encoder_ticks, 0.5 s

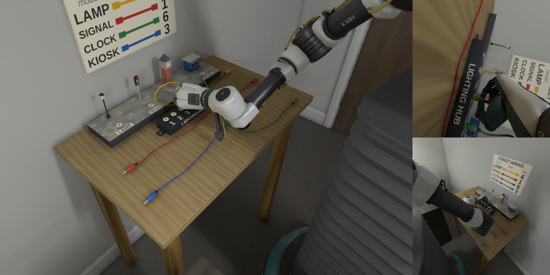R joints -27 42 91 -34 -76 44, 216 -637 48, -46 -76 -46, 83 -55 6, 0, tips 17 37 106, 18 57 108, 7 45 63, -10 43 56, -22 41 51. Torso joints 389. Base. Camera 657 44 633, -44 -58 -69, -79 61 -1
1746,2525,3086,1660,1187,2547,0,17,37,106,18,57,108,7,45,63,-10,43,56,-22,41,51,389,0,0,2048

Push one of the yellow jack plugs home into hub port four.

1753,2543,3171,1711,1123,2533,8,17,30,107,17,63,108,7,43,73,-10,40,66,-21,39,58,389,0,0,2048
